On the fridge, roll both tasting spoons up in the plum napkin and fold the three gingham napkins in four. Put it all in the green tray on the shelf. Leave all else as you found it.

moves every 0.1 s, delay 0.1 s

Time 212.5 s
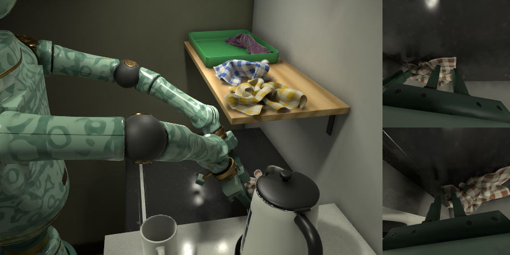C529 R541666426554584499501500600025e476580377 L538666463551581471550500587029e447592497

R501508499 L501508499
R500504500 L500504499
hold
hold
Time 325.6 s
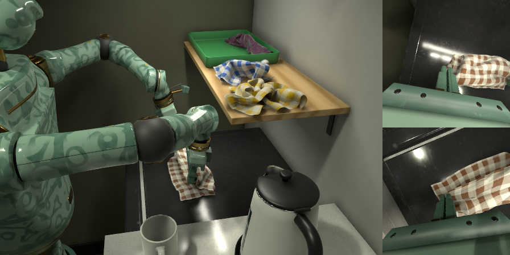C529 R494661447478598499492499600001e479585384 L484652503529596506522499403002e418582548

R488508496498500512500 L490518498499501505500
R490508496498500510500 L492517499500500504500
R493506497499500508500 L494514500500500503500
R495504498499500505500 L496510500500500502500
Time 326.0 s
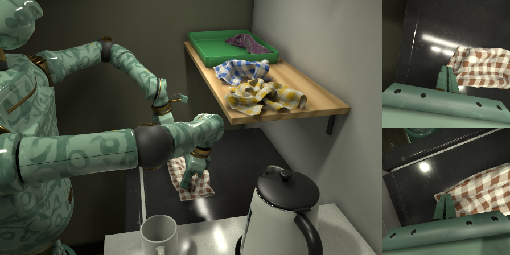C529 R490665446463593497492500600001e478590387 L480660502522597505522500402002e419584547

R497502498499500503500 L497505500
hold
R500500499500500500500
hold
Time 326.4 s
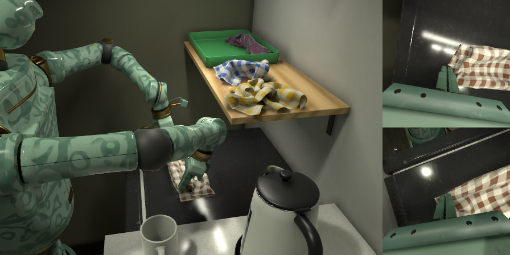C529 R489665446460591497493500600001e478591387 L480662502521598505522500402002e419585547

hold
R502497500500500496500 L503495501500500499500
R505495500500500492500 L507489502501500497500
R509492501501500488500 L511484503501500495500
R512490503501500485500 L515482504502501494500
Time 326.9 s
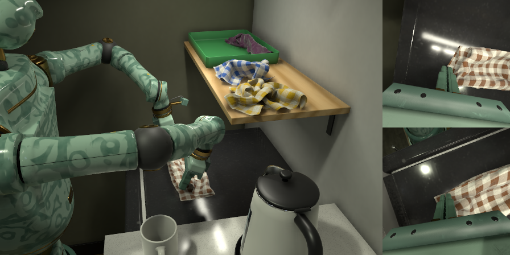C529 R490664446466594497493500600001e479588385 L482659503523597505522500402002e419583547

R515490504501499483500 L518482505502501492500
R517492504501500483500 L519485506502500492500
R520494504501500482500 L520489506502500491500
R522495504501500482500 L522491505503500489500
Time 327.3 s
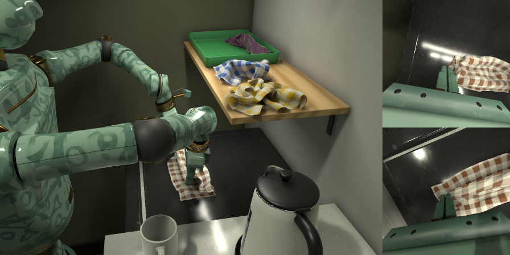C529 R497661448489599499493500600001e479582384 L489653504533594507522499402002e419582547

R524495505501500482500 L524493506504500488500
R526495506501500482500 L526493507503500488500
R528496506501500482500 L527494507503500489500
R528497505501500483500 L527495507503500489500
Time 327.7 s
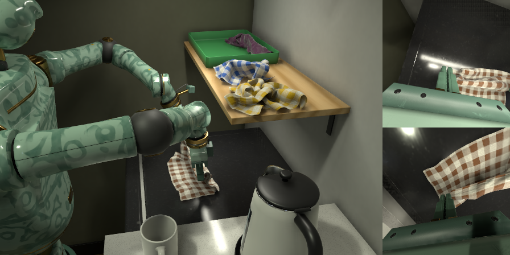C529 R507659450514599501493500600001e479579385 L500650507548587510522500402002e421584546

R528498505501500485500 L526498506502500491500
R528500505501500486500 L527501507502501493500e509503494
R528505505501500488500 L528505507502501495500
R528509505501500489500 L529508508501500496500
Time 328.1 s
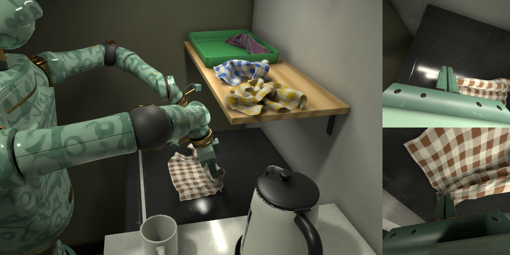C529 R519659453534594502493500600001e478580388 L511651509557581512522500402002e425586543

R526511505500500490500 L526511507501500497500
R523511504500500492500 L523512506501500497500
R518509502500500494500 L517510505
R512506501 L511507503
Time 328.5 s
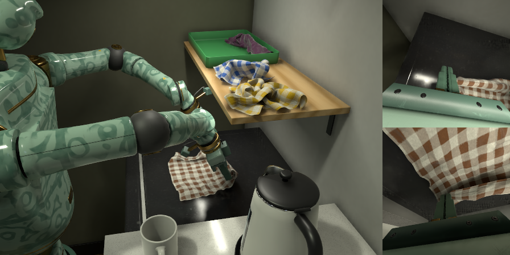C529 R529663455545589503492500600001e476586393 L521655511560579513522500402002e430590539

R501502499500500500500 L501502501500500500500
R492498497499500503500 L491498499500500502500
R483495495499500507500 L483496497500500504500
R478493494499501510500 L478496496499500505500
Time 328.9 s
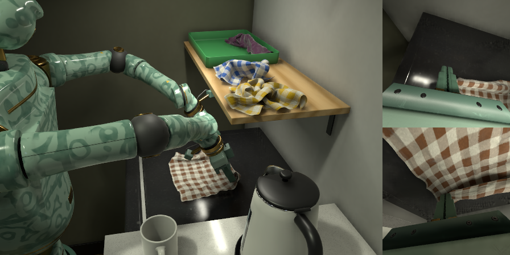C529 R528664455543590503492500600001e476585392 L521656511559580513522500402002e429590539

R476495494499500512500 L475497495499500506500
R476497494499500512500 L474498495499500506500
R475498493499500513500 L474499495499500507500
R475499493498500513500 L474500495499500507500
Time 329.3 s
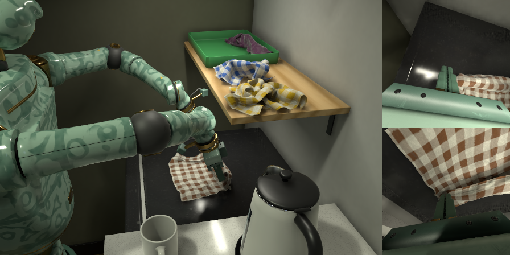C529 R519662453528596503492500600001e478582388 L511655509553584512522500402002e425587543

R475500493498500514500 L474501494499500508500
R475500494498500514500 L474501495498500508500
R475500493498500515500 L474500495498501508500
R476500493499500515500 L475500495498501508500e494492504
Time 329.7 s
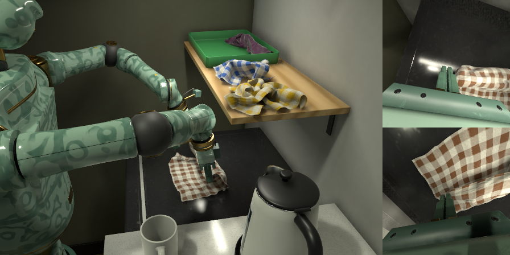C529 R509662450510600500492500600001e478582387 L500656507543590509522500402002e422586545

R477500493499500515500 L476501495499500508500
R478501493498500515500 L477503495499500508500
R479503494498500515500 L478506496499500508500
R479504494498500515500 L480508496498500507500
